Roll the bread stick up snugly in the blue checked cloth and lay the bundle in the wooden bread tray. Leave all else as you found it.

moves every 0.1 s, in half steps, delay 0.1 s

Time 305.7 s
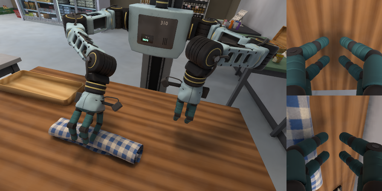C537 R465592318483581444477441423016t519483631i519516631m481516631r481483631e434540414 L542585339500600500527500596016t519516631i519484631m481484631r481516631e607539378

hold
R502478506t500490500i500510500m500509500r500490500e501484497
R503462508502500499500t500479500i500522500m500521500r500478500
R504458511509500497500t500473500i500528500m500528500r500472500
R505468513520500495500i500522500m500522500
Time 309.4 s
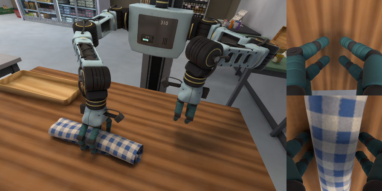C537 R470608328495598482472481406075t519454631i519545631m481545631r481455631e446545410 L542585339500600500527500596016t519516631i519484631m481484631r481516631e607539378

Rt500511500i500488500m500488500r500512500
Rt500511500i500488500m500488500r500511500
Rt500512500i500488500m500488500r500512500
Rt500503499i500495499m500495499r500505499
Rt500506498i500489498m500489498r500510498
Rt500509498i500483497m500483497r500515497
R499488504
R496466508
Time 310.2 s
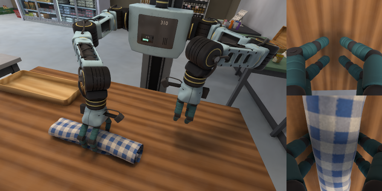C537 R470608328495598482472481406058t519464631i519538631m481537631r481464631e446545410 L542585339500600500527500596016t519516631i519484631m481484631r481516631e607539378

R491442511t500510499
R489426512
R486418515
R486416515
R479416520e478460510 Le497498499
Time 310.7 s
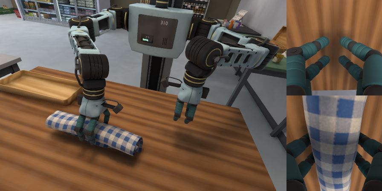C537 R469598329495598481472481406057t519464631i519538631m481537631r481464631e442540411 L542585339500600500527500596016t519516631i519484631m481484631r481516631e607539378

R469422525503500501500e471460514
R447436537506500500500
R422450552512500498500
R399468564515498495500
R385482571517496494500
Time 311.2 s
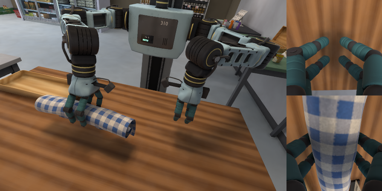C537 R461584335495599484472483406057t519464631i519537631m481537631r481464631e434533414 L542585339500600500527500596016t519516631i519484631m481484631r481516631e607538378

R378488575517496494500
R376492576518496496500e433498559
R378494575518498496500e442498553
R378494575518498496500e450494553 Le494510500
R378494575520496495500
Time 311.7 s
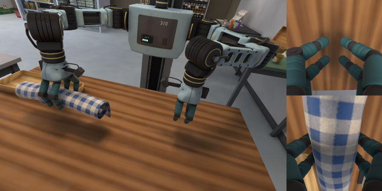C537 R438581349499600494474494404057t519464631i519537631m481537631r481464631e419533426 L542585339500600500527500596016t519516631i519484631m481484631r481516631e607538378

R378494575518496496500
R378494575518496496500
R378494577518496496500
R382496576516498497500
R390498575512498498500
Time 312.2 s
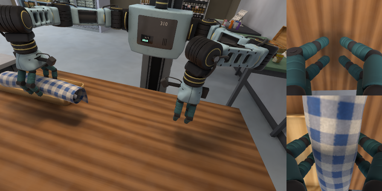C537 R411580365502600507477508403057t519464631i519537631m481537631r481464631e409533439 L542585339500600500527500596016t519516631i519484631m481484631r481516631e607539378

R396502573e474498549
R400504574
R409504569503500501500
R423504560
R445502544
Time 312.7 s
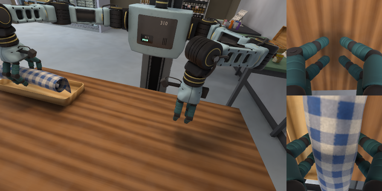C537 R390581379503599511477512403057t519464631i519537631m481537631r481464631e404534449 L541585339500600500527500596016t519516631i519484631m481484631r481516631e607539378

R469500525
hold
hold
hold
hold
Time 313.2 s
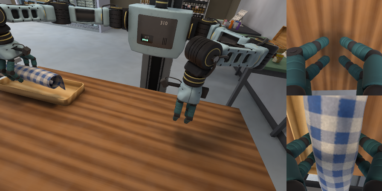C537 R385582384503599512477512403057t519464631i519537631m481537631r481464631e403534451 L541585339500600500527500596016t519516631i519484631m481484631r481516631e607539378

hold
hold
R505496503
hold
R505496503
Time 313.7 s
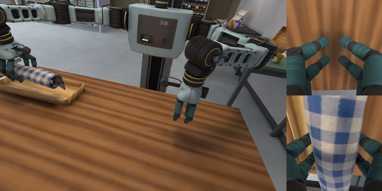C537 R385582384503599512477512403057t519464631i519537631m481537631r481464631e403534451 L541585339500600500527500596016t519516631i519484631m481484631r481516631e607539378

hold
hold
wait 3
R501516504
R499538509500502500500
R496558512
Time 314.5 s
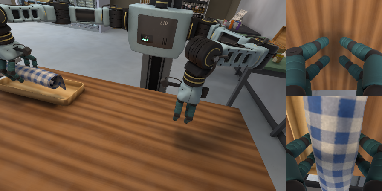C537 R385584384503599512477512403057t519464631i519537631m481537631r481464631e403535452 L542585339500600500527500596016t519516631i519484631m481484631r481516631e607539378

R495568516500504500500
R499568523
R503560533
R509544545
R514530552
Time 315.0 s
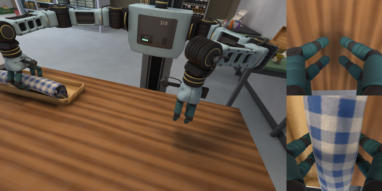C537 R384596388503599512476512404057t519464631i519537631m481537631r481464631e402538455 L541585339500600500527500596016t519516631i519484631m481484631r481516631e607539378

R515524556
R516522554
R514526548
R511528539
R509528527
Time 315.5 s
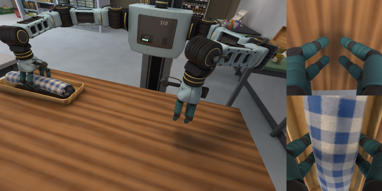C537 R387602398503599512475512404057t519464631i519537631m481537631r481464631e400540466 L541585339500600500527500596016t519516631i519484631m481484631r481516631e607539378

R505524515
R503516508
hold
hold
hold
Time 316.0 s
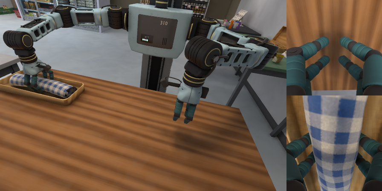C537 R387606400503599512475512404057t519464631i519537631m481537631r481464631e399540469 L541585339500600500527500596016t519516631i519484631m481484631r481516631e607539378

hold
Rt500508499i500486498m500486498r500512498
R503496501t500501500i500496500m500495500r500503500
R503494501t500492500i500506500m500506500r500493500
R503488501t500490500i500510500m500509500r500489500
R503470501t500490500i500510500m500511500r500489500
R503448503t500495500m500507500
R503428501i500503500m500503500r500497500e498480501
R503414503
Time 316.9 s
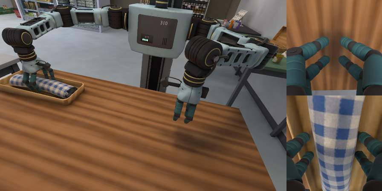C537 R387602400503599512475512404078t519453631i519547631m481547631r481453631e399540469 L541585339500600500527500596016t519516631i519484631m481484631r481516631e607539378

R503406508r500501500
R505402515
R508398529
R512398542
R514410546
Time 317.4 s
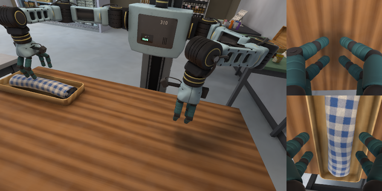C537 R388584402503599511476512404079t519453631i519548631m481547631r481453631e399536471 L541585339500600500527500596016t519516631i519484631m481484631r481516631e607539378

R512428542
R510454528
hold
hold
hold
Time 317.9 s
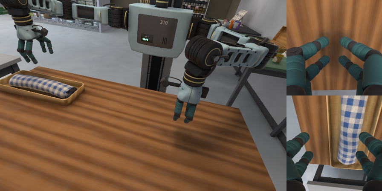C537 R390571409503599511476512404079t519453631i519548631m481547631r481453631e399534477 L542585339500600500527500596016t519516631i519484631m481484631r481516631e607539378

hold
hold
hold
hold
hold
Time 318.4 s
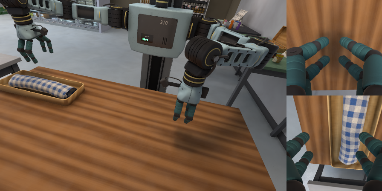C537 R390571409503599512475512404079t519453631i519548631m481547631r481453631e399534476 L541585339500600500527500596016t519516631i519484631m481484631r481516631e607539378

hold
hold
hold
hold
hold
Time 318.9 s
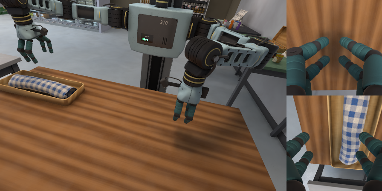C537 R390571409503599512475512404079t519453631i519548631m481547631r481453631e399534476 L541585339500600500527500596016t519516631i519484631m481484631r481516631e607539378

hold
hold
hold
hold
hold
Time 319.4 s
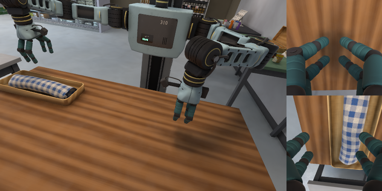C537 R390571409503599512475512404079t519453631i519548631m481547631r481453631e399534476 L541585339500600500527500596016t519516631i519484631m481484631r481516631e607539378

hold
hold
hold
hold
hold
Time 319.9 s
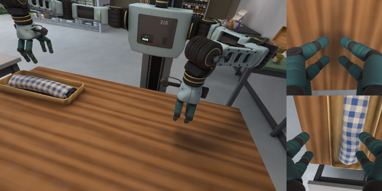C537 R390571409503599512475512404079t519453631i519548631m481547631r481453631e399534476 L541585339500600500527500596016t519516631i519484631m481484631r481516631e607539378

done
